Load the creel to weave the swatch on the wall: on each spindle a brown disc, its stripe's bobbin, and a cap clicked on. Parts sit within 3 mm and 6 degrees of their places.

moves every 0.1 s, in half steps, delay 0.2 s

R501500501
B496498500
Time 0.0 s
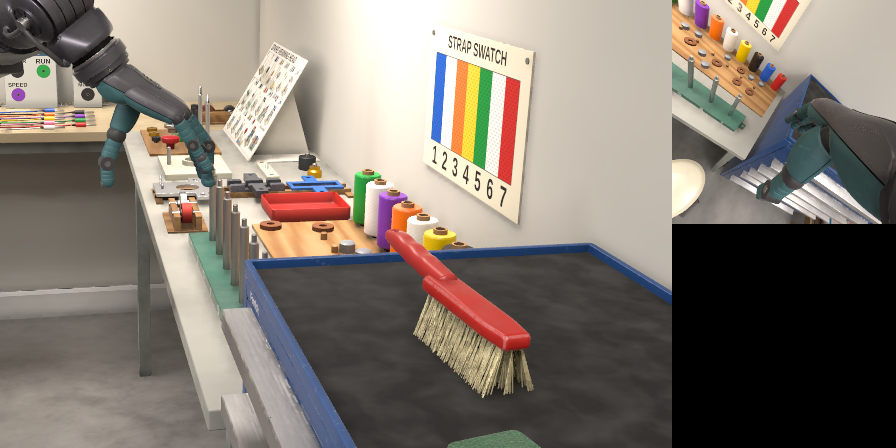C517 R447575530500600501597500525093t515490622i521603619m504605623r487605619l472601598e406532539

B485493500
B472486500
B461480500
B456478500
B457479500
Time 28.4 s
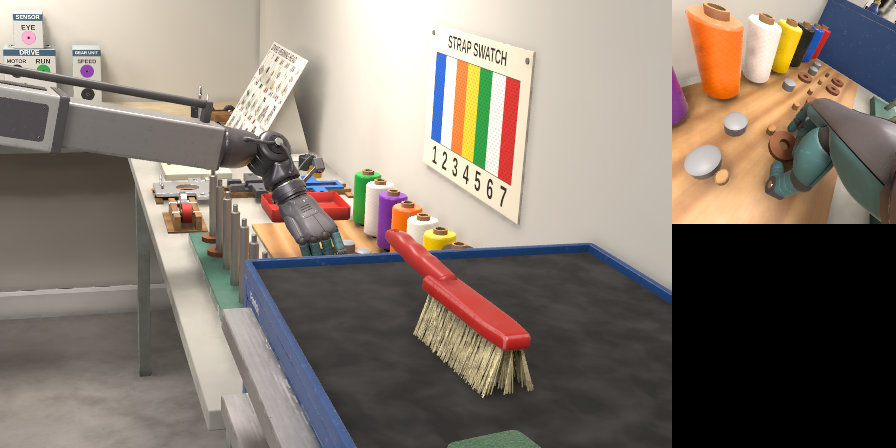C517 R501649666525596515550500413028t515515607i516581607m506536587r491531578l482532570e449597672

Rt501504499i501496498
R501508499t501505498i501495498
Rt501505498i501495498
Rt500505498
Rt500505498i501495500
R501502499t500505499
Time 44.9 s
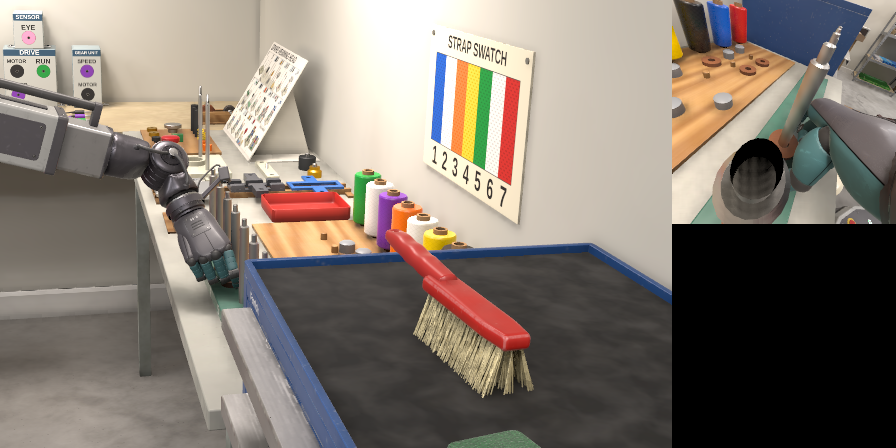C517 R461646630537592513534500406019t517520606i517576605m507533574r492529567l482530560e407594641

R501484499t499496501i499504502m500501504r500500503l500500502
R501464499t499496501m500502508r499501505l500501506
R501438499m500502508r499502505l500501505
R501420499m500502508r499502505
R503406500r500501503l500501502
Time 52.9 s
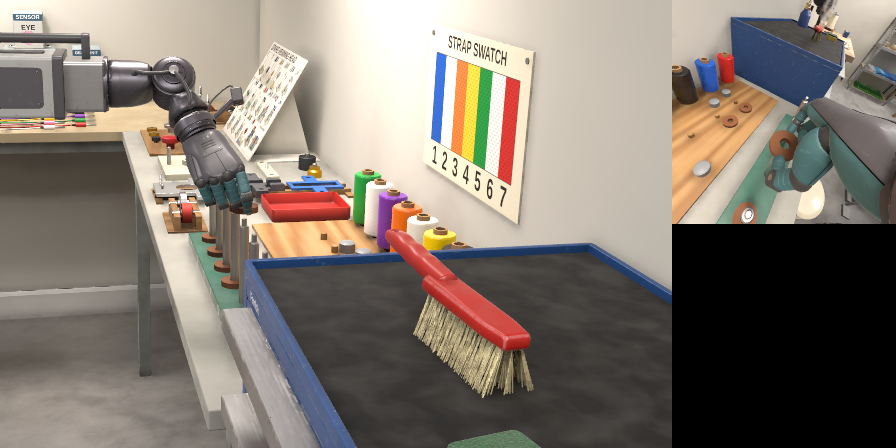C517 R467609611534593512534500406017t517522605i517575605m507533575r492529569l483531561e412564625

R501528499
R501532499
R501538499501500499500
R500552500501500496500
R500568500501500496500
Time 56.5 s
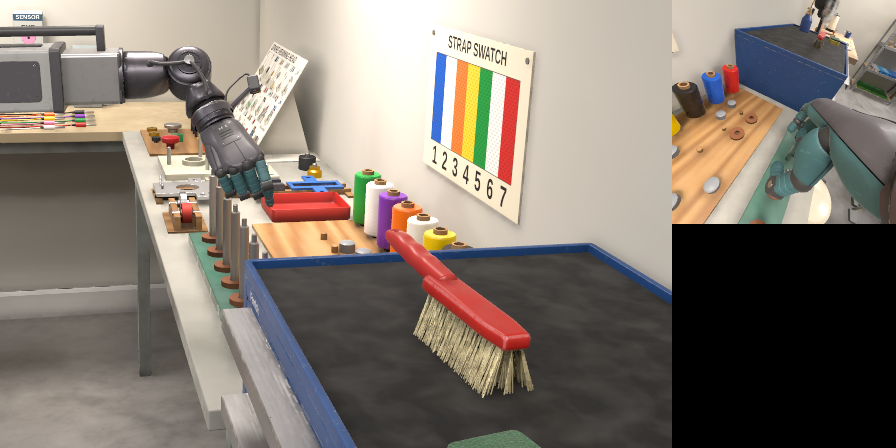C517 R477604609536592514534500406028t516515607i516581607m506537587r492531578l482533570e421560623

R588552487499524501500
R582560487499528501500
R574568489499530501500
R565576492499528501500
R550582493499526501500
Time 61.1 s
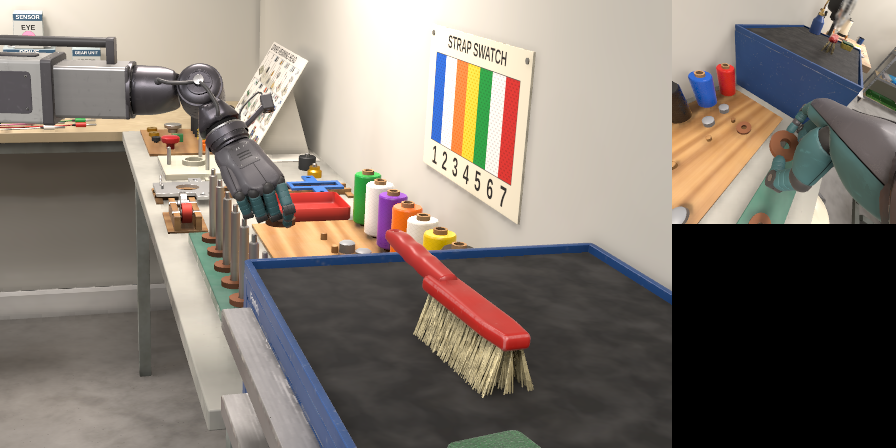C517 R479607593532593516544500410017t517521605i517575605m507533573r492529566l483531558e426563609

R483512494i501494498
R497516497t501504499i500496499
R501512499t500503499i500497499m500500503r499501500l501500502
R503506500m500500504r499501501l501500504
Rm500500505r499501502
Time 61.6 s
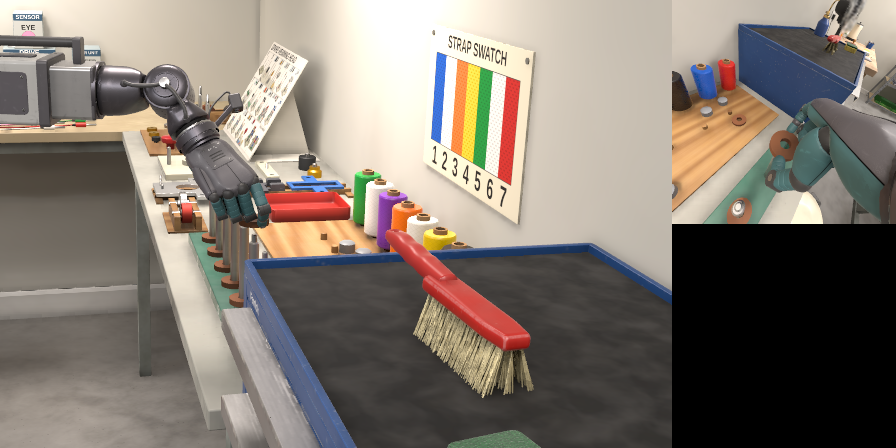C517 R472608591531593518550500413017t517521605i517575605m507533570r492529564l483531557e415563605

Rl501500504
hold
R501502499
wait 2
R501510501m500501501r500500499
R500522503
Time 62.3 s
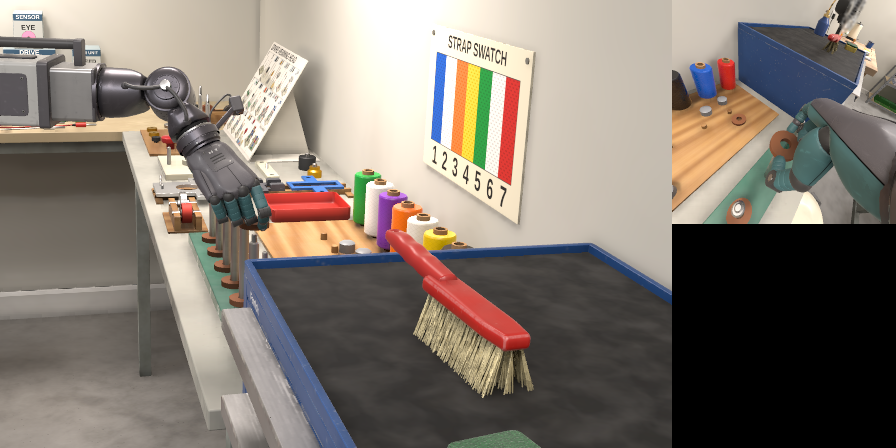C517 R472609591531593518550500413017t517521605i517575605m507533575r492529568l483531561e415564605

R501528501
R501528501
R500532500
R501540499501500499500
R501552499501500496500
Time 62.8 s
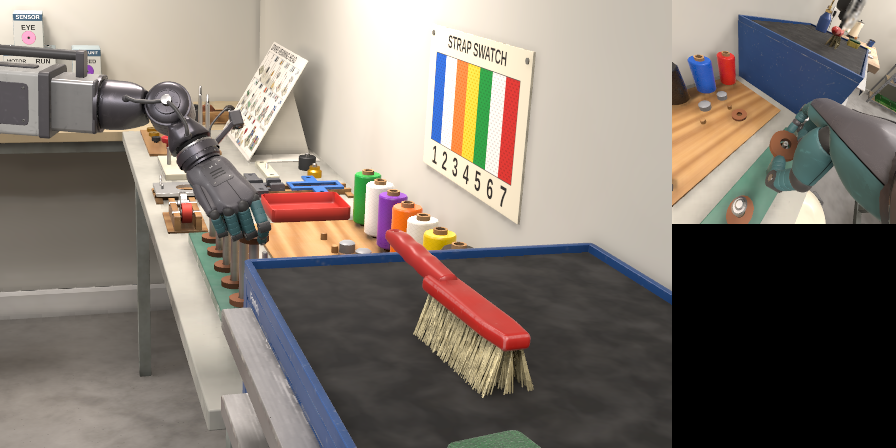C517 R472615591531593518550500413018t517521605i517575605m507533576r492529569l483531561e415568605

R500568500503500494500
R500580500i501495499
R501584499t501504499m500500499r500500498
R501574499t501505499i501494498m500499497r500500497l501500499
R500560500i501493498m500499496r500500496l501500498
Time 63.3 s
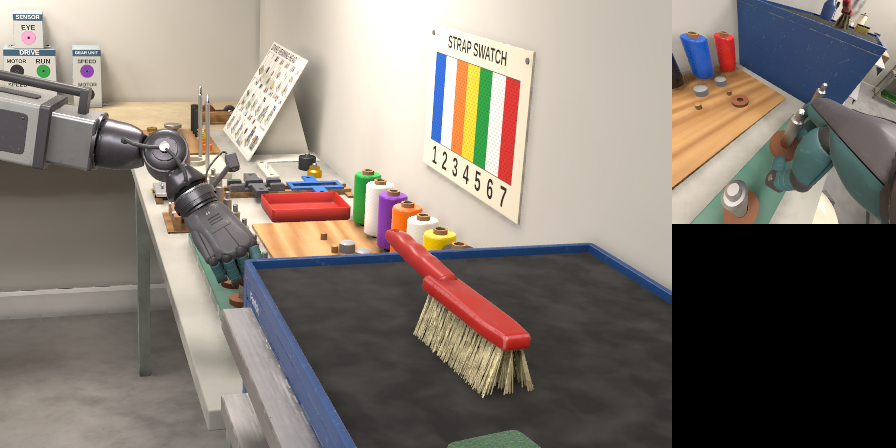C517 R472633591534592519550500413018t517521605i517575605m507533576r492529569l483531561e414582604

R500544500i500494498m500499496
R500528500t500504500i500495499r500500496l500500499
R500512500t500503500i500496499m500500501r500500498l500500501
Rm500501503r499500500l501500502
Rr499500501l501500503
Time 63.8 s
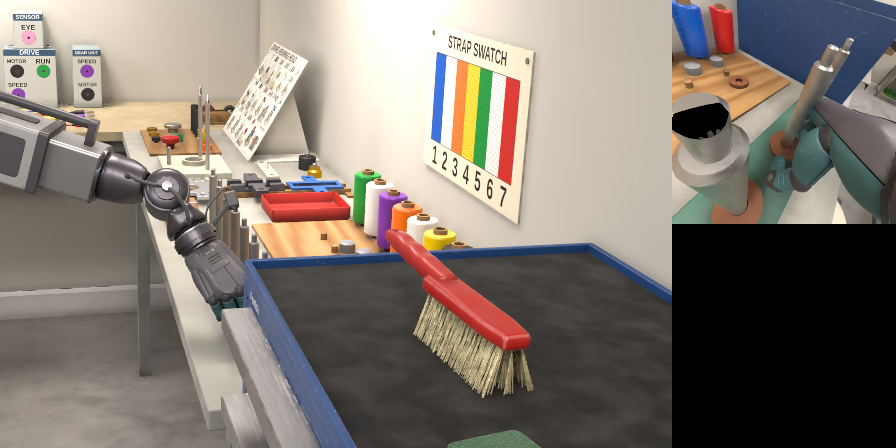C517 R472646591534592519550500413017t517521605i517575605m507532572r492529566l483531558e414594604

Rm500501503r499500502l501501503
Rt500503499i500497499m500500501
Rt500501500i500499500m500500499r500500499l501500500
Rt500499500i500501500l500500498
R503498500
Rt500499501i500501500l500500499
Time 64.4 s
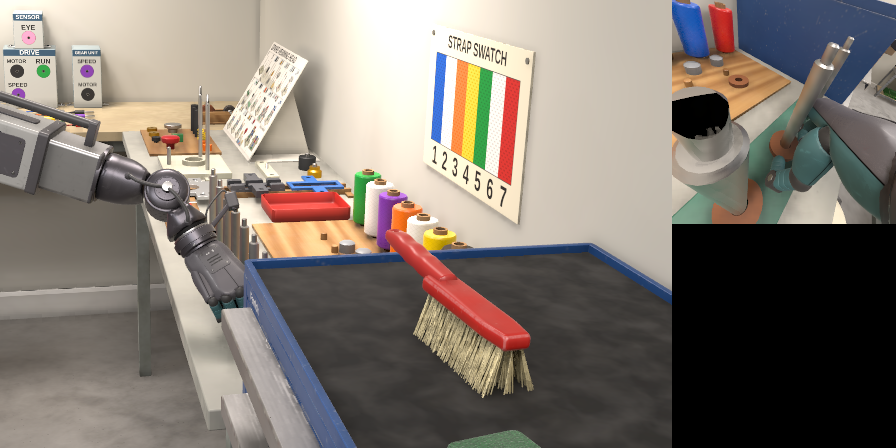C517 R472646591534592519550500413018t517521605i517575605m507533575r492529568l483531561e414594604

R500500500t500499501
R500498500t499497502i499503500
R501482499t499495502i499504502m500500501l501500501
R501464499t499496501m500501506r500500504l500500506
R500438500m500502509r500500506l500501505
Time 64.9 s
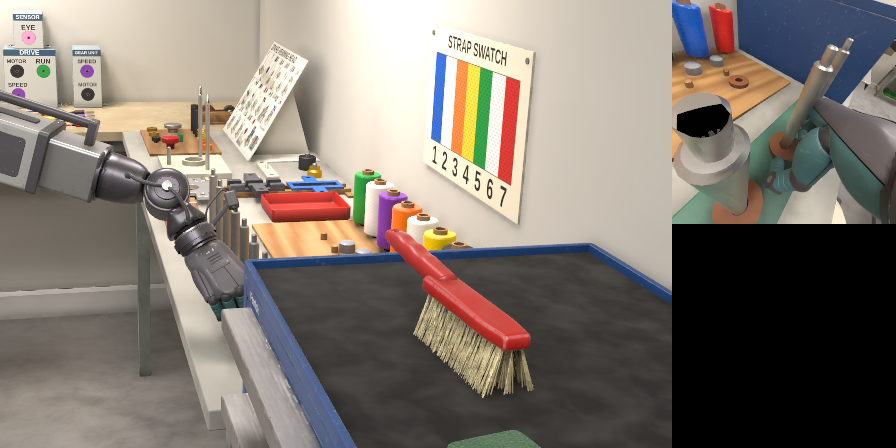C517 R472646591534592519550500413021t517519607i516577605m507533574r492529567l482531559e414594604

R501416501m500502509r500500506l500501505
R503402500m499502507r500500504
R503400500r499502505l500501506
R506406500l500501506
R513416499
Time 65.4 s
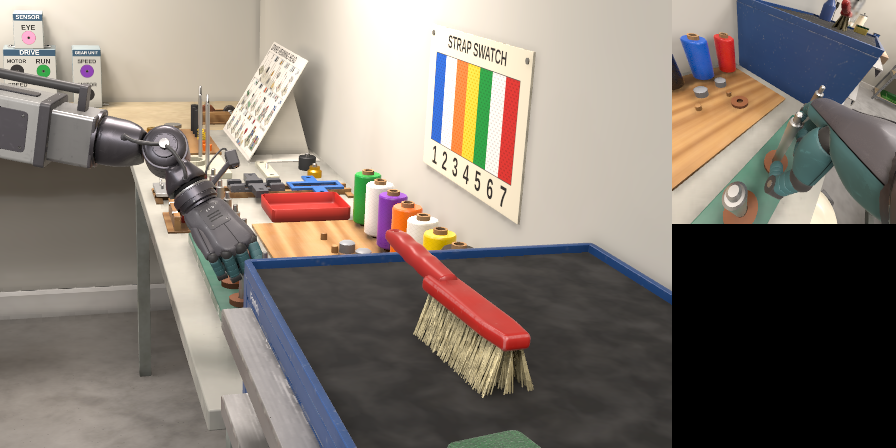C517 R472627591534592519550500413028t516515608i516581607m507535584r492529573l482531564e414579604

R530448496m500500501r500501501
R550482493499500501500
R568516492
R579542489
R585556490499500501500
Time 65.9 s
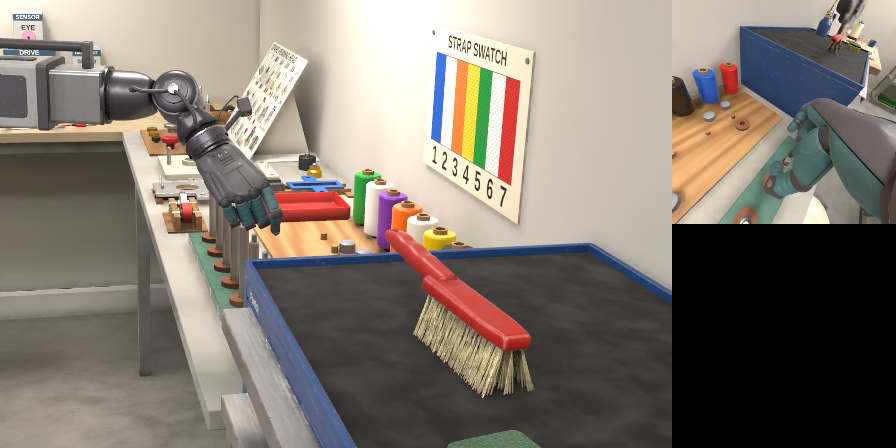C517 R478609590533592519550500413028t516515608i516581607m506536587r491532578l482532570e420564604

R588562490
R588562490
R585562490500500500500
R584564491499500501500
R575562491
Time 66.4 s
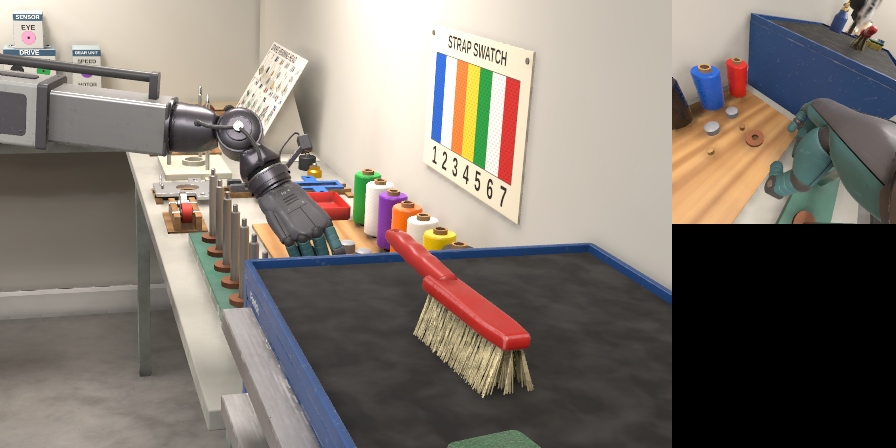C517 R501624587532593518550500413028t516515608i516581607m506536587r491532578l482532570e443576602

R555556493
R535548496500500500500
R517534497
R504520499
R500508500
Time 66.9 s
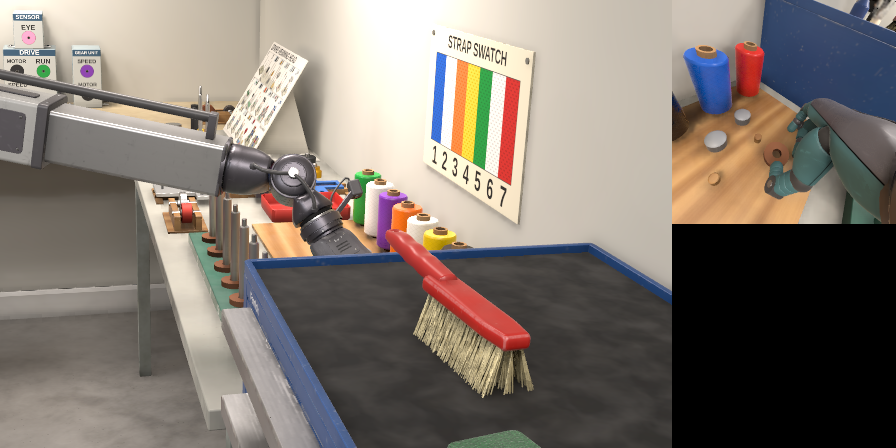C517 R518639585531593518550500413028t516515608i516581607m506536587r491532578l482532570e461590600

R500504500
hold
hold
hold
R500512500
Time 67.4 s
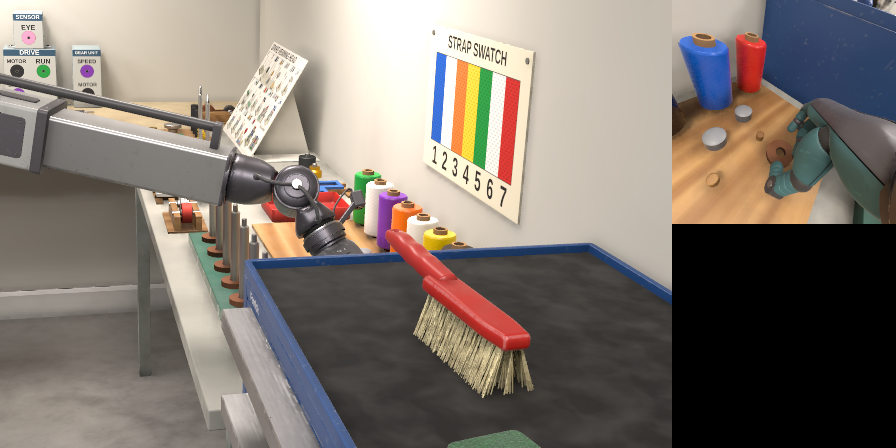C517 R519642585531593518550500413028t516515608i516581607m506536587r491532578l482532570e462592600

R500524500
R500530500
R500528500
R500520500
R500512500
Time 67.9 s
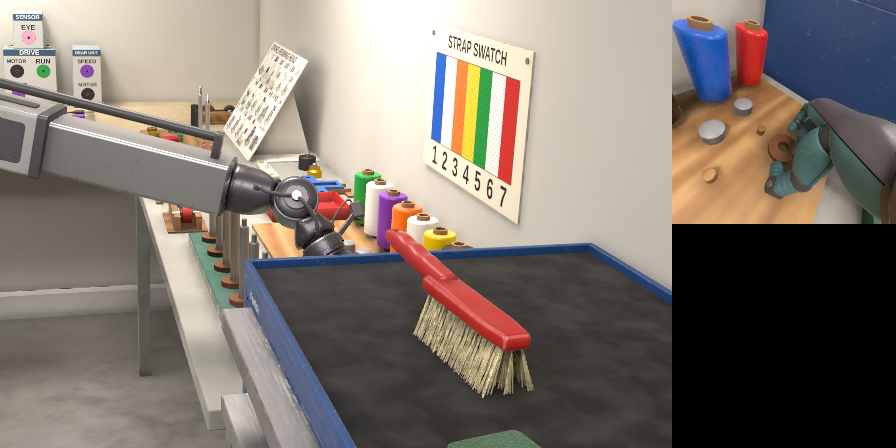C517 R519648585531593518550500413028t516515608i516581607m506536587r491532578l482532570e462596600

hold
Rt499500500
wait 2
R501508499t500504499i501496498
Rt500505498i501495498
Rt500505498
Rt500505498i501497499
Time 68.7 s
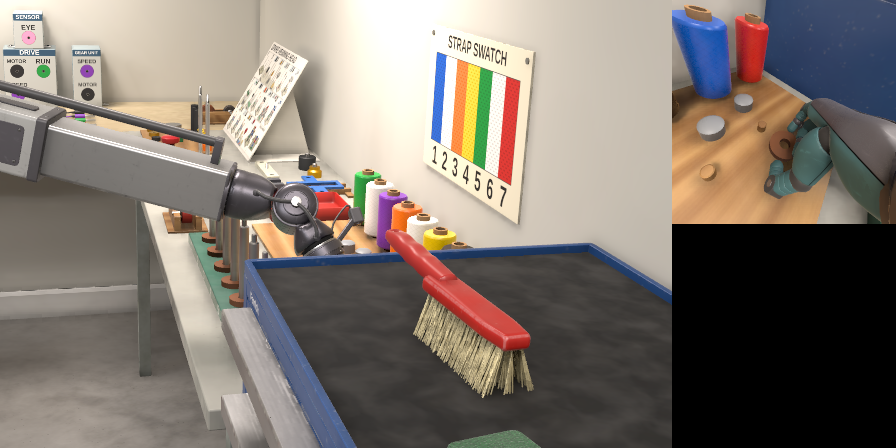C517 R519649585531593518550500413026t517516607i516579606m506536587r491532578l482532570e462598600

R500506500t500505499i500495500
R500504500t500505499i500495500
R501496501t500503499i500498500
R500486500i500498499m500500499
R497472500t500504499i501495498m501499496r500499496l501500497
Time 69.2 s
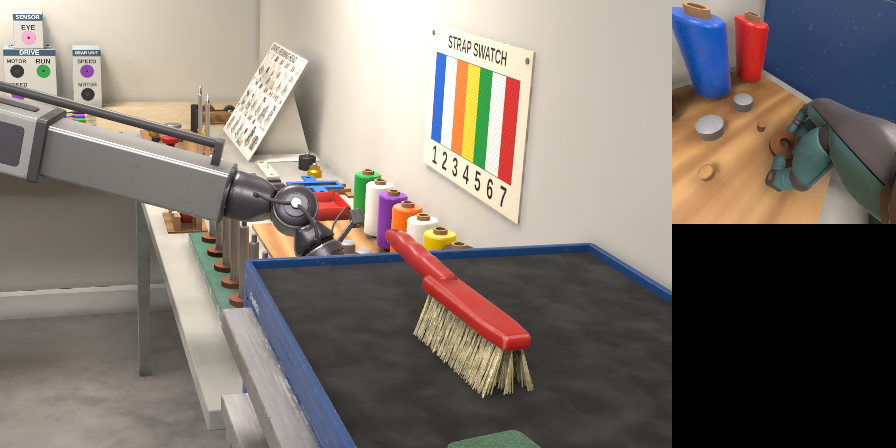C517 R519649585531593518550500413018t517522605i517575606m506536587r491532578l482532570e462599600

R492458497t500503500i500496499m501498496l501499496
R477440491t500503499m500498496r500499496
R458428485m500498496r500499496l501499496
R441420480m500499496r500499496
R432422477m500499496r500499496l501500497
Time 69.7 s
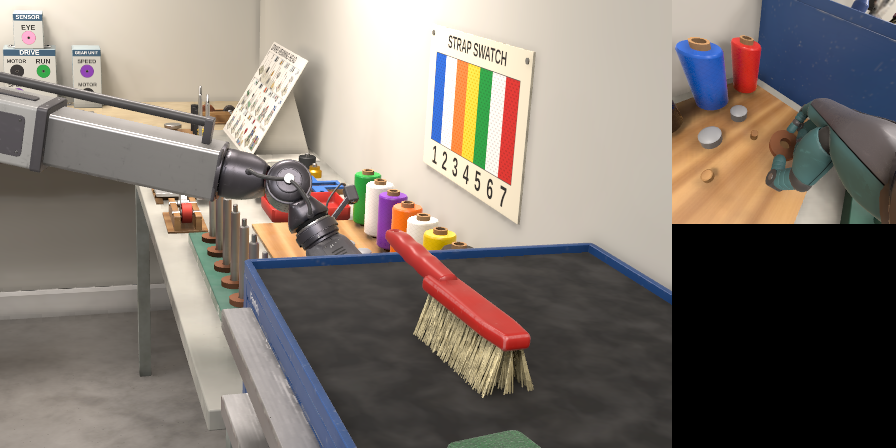C517 R515638584531593518550500413017t517523605i517575605m506534582r491531575l483531566e459590599

R430424477t501504499i501495498m500499496r500499496l501500498
R428426475m500499496r500499496l501500497
R425428472t500505499i501494498m500499496r500499496l501500497
R424432474t500506498i501494498m500499496r500499496l501500497
R427442474t500507498i501493498r500500496l500500497
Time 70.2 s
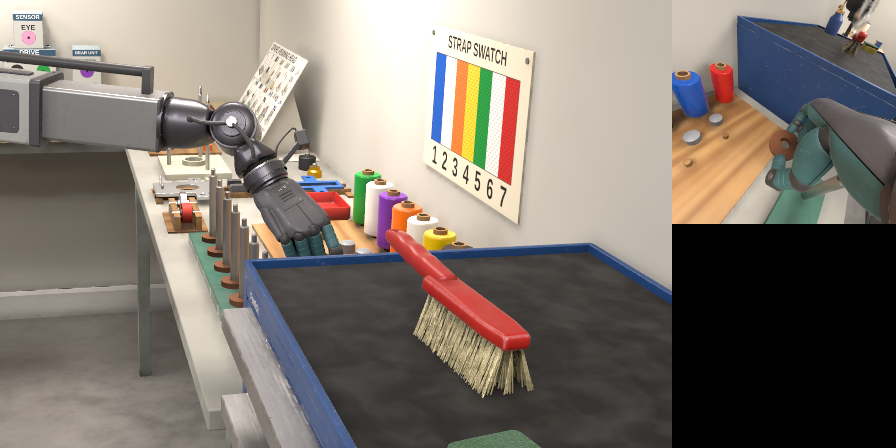C517 R495617577531593518550500413016t517523604i517574605m507532576r492529570l483531561e440572594

R435458477m500500497r500500496
R453486484
R472508488t500506498i501494498m500501498r500500497
R489518494t500505499i500495499m500501498
R500518500t500503499i500497499m500501500r500501498l501500501
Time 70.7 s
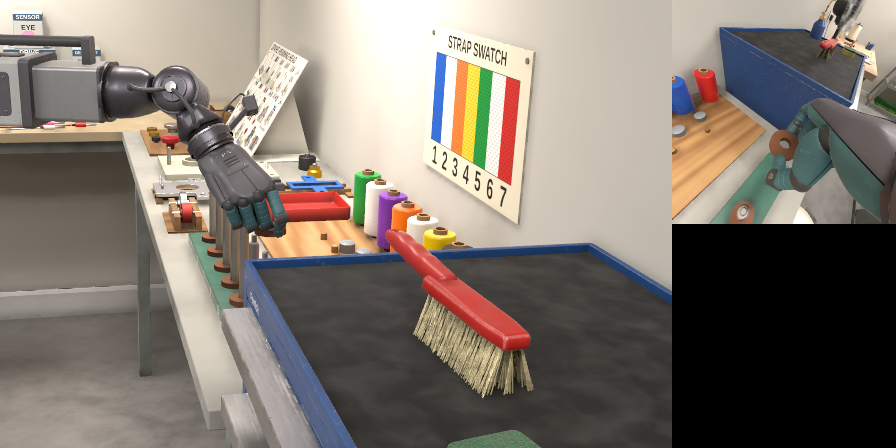C517 R478606571531593518550500413015t517523604i517574605m507532572r492529565l483531557e422561589

R501512501m500500503r500501500l501500503
R501506501m500500504r500501502l501500504
Rm500500504l501500504
hold
hold
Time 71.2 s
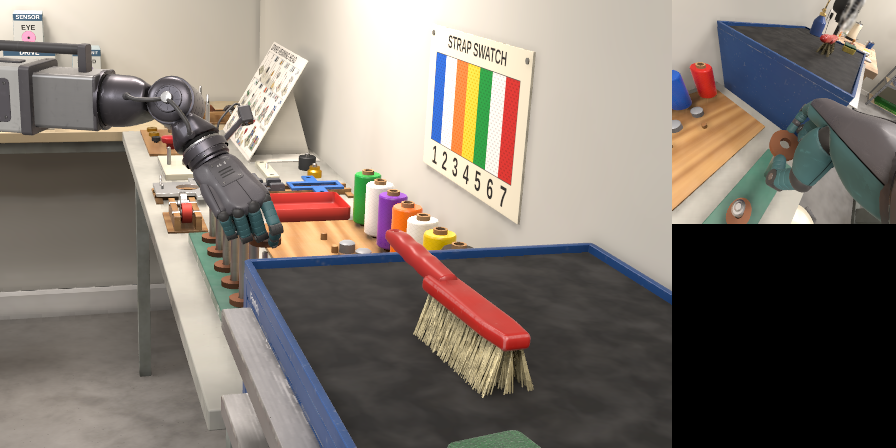C517 R477609571531593518550500413016t517523604i517575605m507533574r492529567l483531559e420564589

R501512501m500500502r499500500l500500502
R501522501
R501528501
R501528501
R500534500501500499500
R501540499
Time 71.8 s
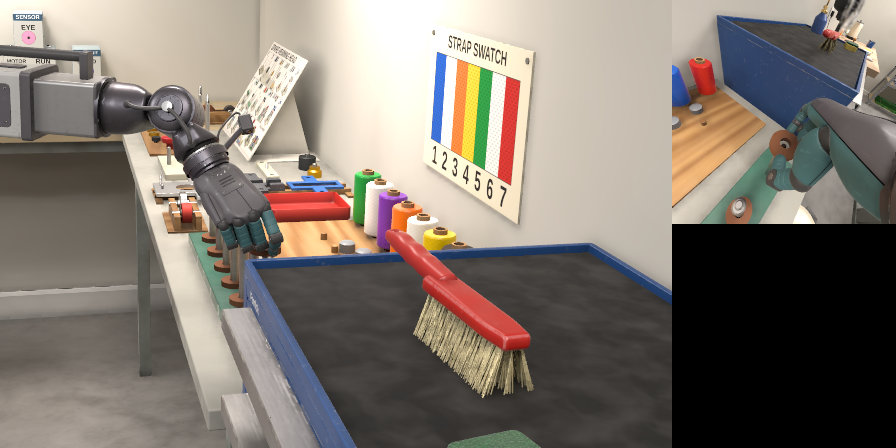C517 R477613571531593518550500413016t517523604i517575605m507533577r492530569l483531561e420567589

R501552499501500496500
R500566500501500496500
R500578500
R503582500501500499500
R501576501
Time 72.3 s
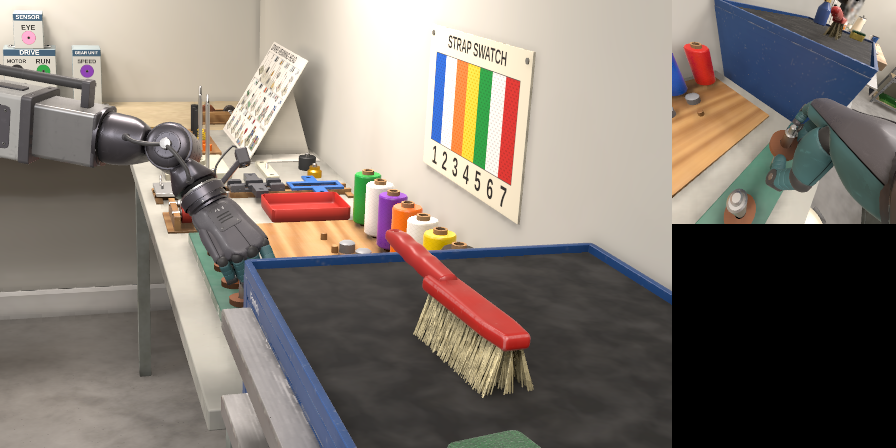C517 R477626571533592519550500413016t517523604i517575605m507533577r492530569l483531561e419578588

R500564500i501495499m500500499r500500498
R500544500t501505499m500500497r500500497l501500499
R500526500t500503499i500497499l501500500
R500512500i500497499m500500499r500500498
Rm500500501l501501502
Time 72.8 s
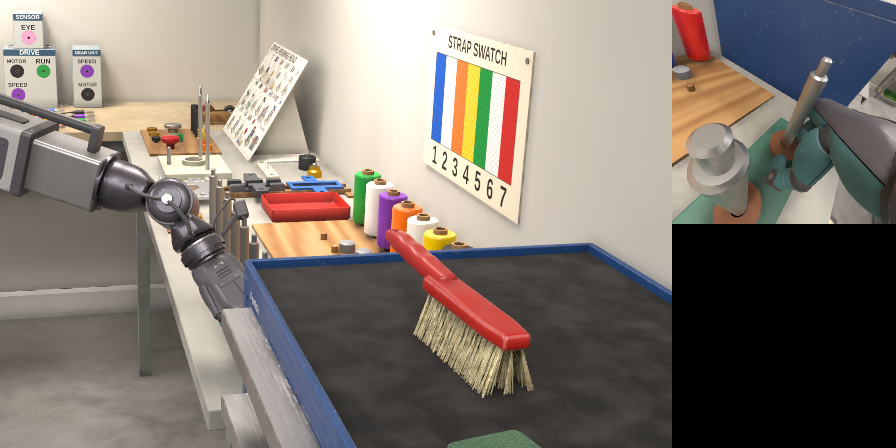C517 R477645571534592520550500413016t517523604i517574605m507533576r492529568l483531561e420594588

Rr499500500
Rm500501502
Rt500502499i500497499m500500501r500500499
Rt500501500i500499500m500500499r500500499l501500500
Rt500499500i500501500l500500499
R503498500m500500499r500500499
Ri500501500
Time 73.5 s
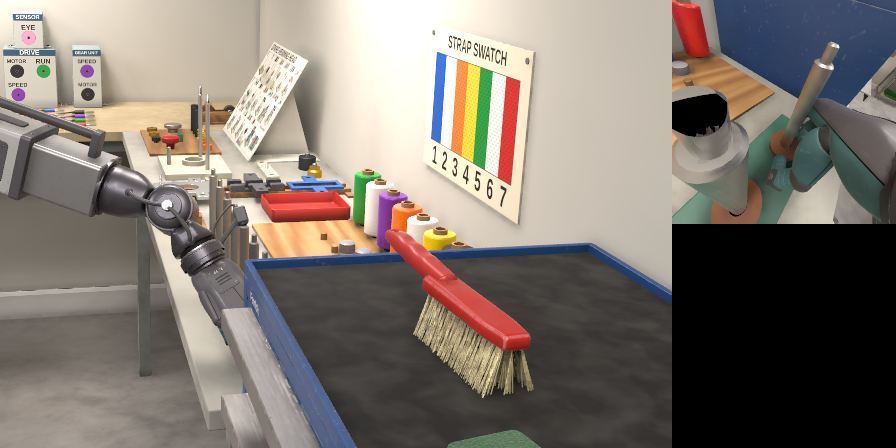C517 R477646571534592520550500413016t517522604i517575605m507533575r492530569l483531561e420595588

Rt500499501i500501500
R500498500t499497502i499503500
R500482500t499493503i499505504m500501504r500500503l500500502
R500462500t499494502i499504503m500502508l500499505
R500436500i499502501m500502508r499502505l500500506
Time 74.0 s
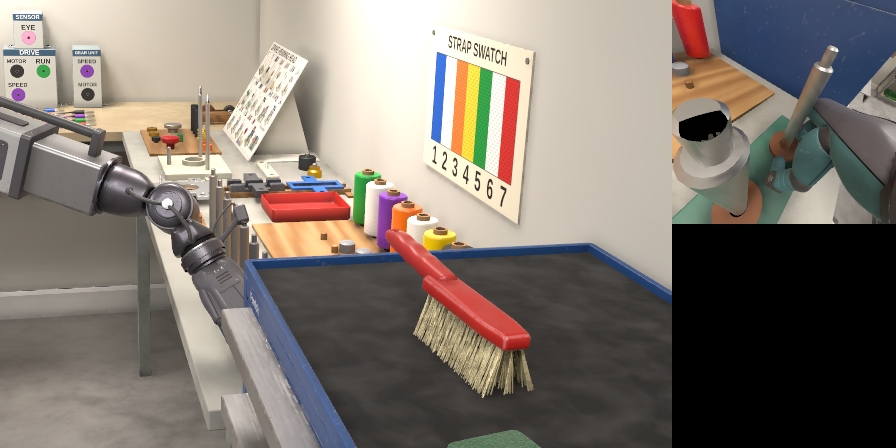C517 R477645571534592520550500413020t516520606i516578605m507533575r492530568l482531560e420594588

R503416500i500500499m500502507r499502505l500501503
R503402500m500502505r500501503l500501502
R503396500r500501503l500501502
R506392500r500500503l500501506
R513398502501498499500r500500503
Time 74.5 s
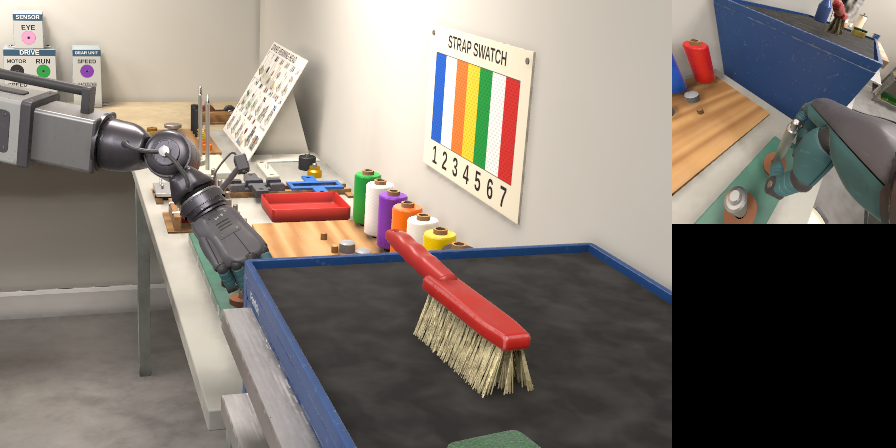C517 R477623571534592520550500413028t516515607i516581607m507536585r491531575l482531565e419579588

R531412500501496496500l500501502
R552434499501496496500l500501502
R576468501501496496500
R593500501503496494500
R602518501503496494500
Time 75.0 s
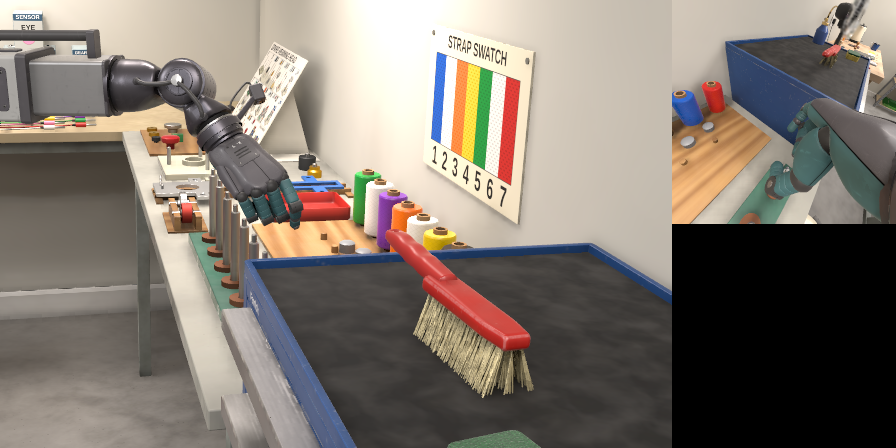C517 R486600571535591521552500414029t516515607i516581607m507536586r491531578l482532570e424558587

R605526501503496494500
R605530501504496493500
R605532501
R603530500503498494500
R596530501503496494500
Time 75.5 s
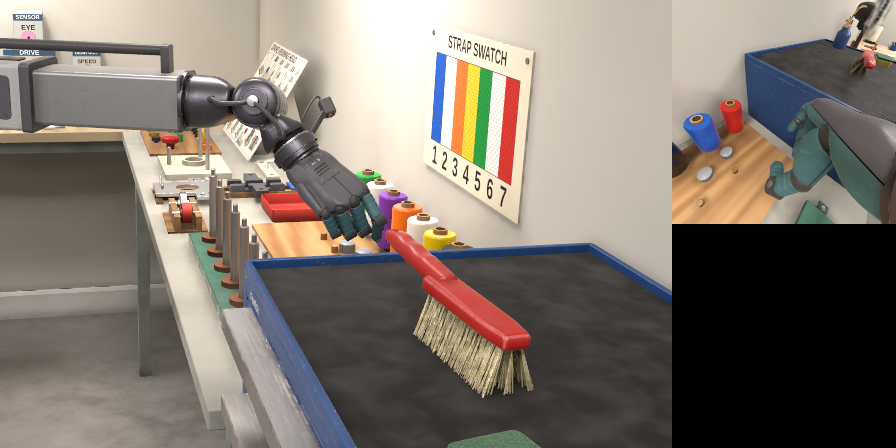C517 R514606571538589526555500417029t516515607i516581607m507536586r491531578l482533571e449562585

R582526501503496494500
R562518501
R538512499
R523508500
R511504500
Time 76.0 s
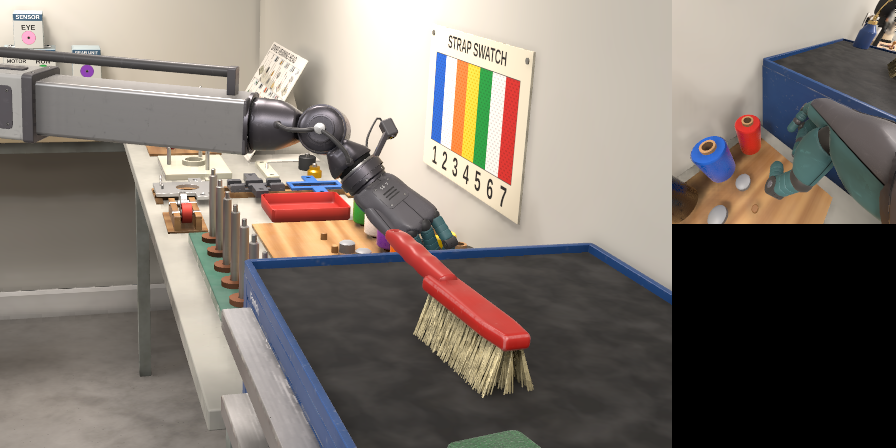C517 R536612572540587529557500418029t516515607i516581607m507536586r491531578l482533571e471569583

R506502500
hold
hold
hold
B504500500
B516500500
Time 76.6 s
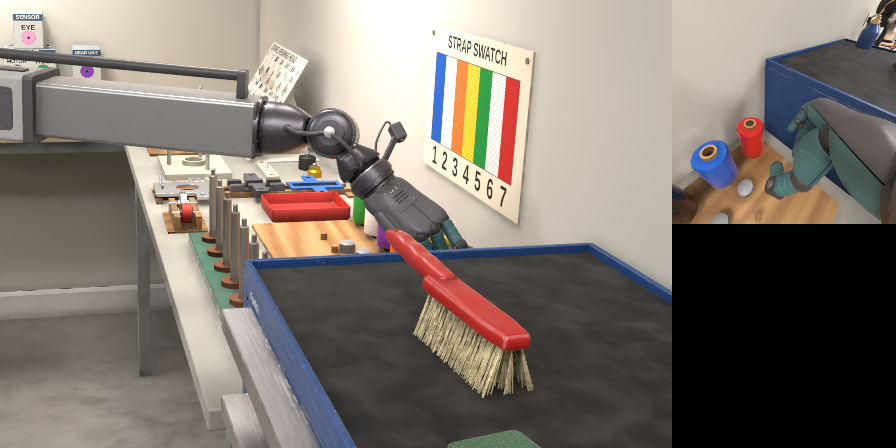C517 R538612572541587528557500418029t516515607i516581607m507536586r491531578l482533571e475570583

B530500500
B537500500
B536501500
B526501500
B512500500
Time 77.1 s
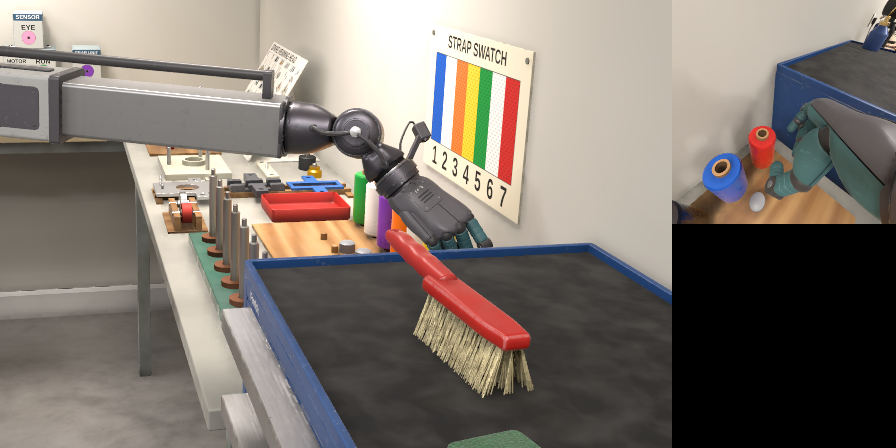C517 R549613575541587528557500418029t516515607i516581607m507536586r491531578l482533571e486570586

hold
hold
hold
hold
hold
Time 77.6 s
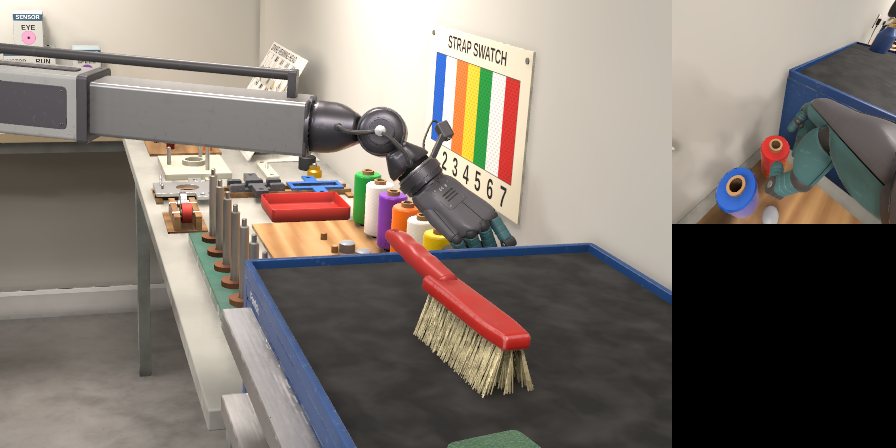C517 R555612576541587529557500418029t516515607i516581607m507536586r491531578l482533571e492570587

hold
hold
Rt500500501i500501502m500500502
Rt501496506i501507508m499505509
Rt503488511i502515512m498520527
Rt501481512i506520509m499550534
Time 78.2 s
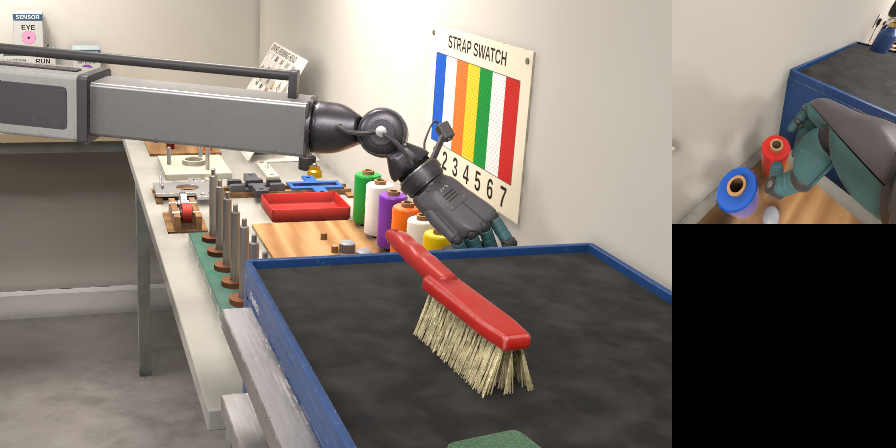C517 R556612576541587528557500418029t516515608i516581608m507536587r491531578l482533571e492570587

Rt497480509i505516504m501560526
Rt499488504i506508501m502542512
Rt500493501m501525501
Rt501497500i502500500m500511499
Rt499498500m500507499
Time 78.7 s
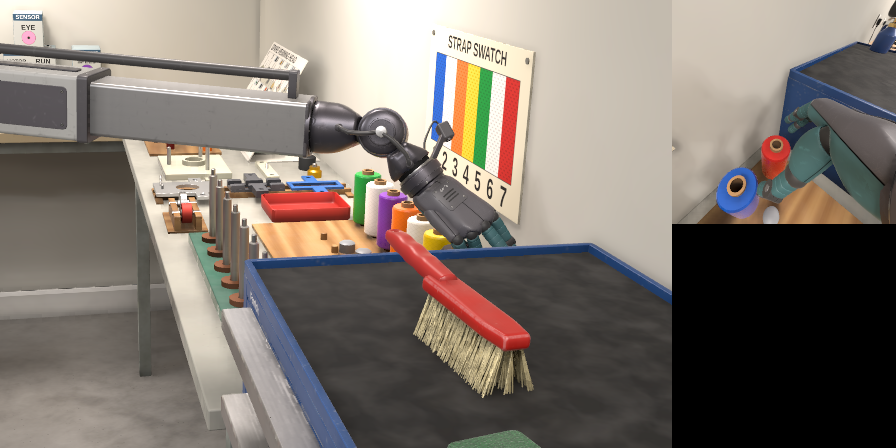C517 R556612576541587528557500418093t516492622i522603619m506596624r491531578l482533571e492570587

R507500496t498505500i500497501m500496499
R521498487t499509500i500494502m500491500
R526504486t499512500i500491503m500488500
R518518490t500511500i500490503m500490500
R510524496t500504500i500496501m500495500
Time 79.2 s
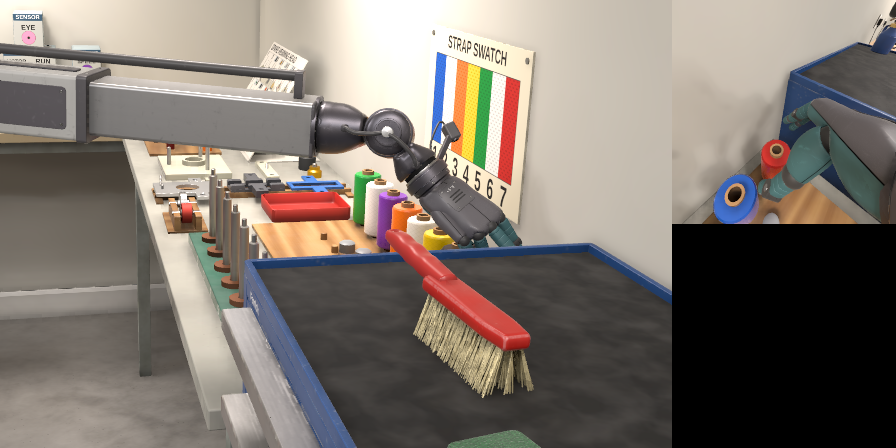C517 R558612575541587529557500418087t515496622i523599620m506598623r491531578l482533571e494570586

R504520499t500504500i500496501m500497500
R500512500t500501500i500499500l501500500
Rt500505500i500496501m500497500r500499497l501499498
Rt500500499m500499500r500500499l501500500
Rt500501500i500499500m500499500l500500501
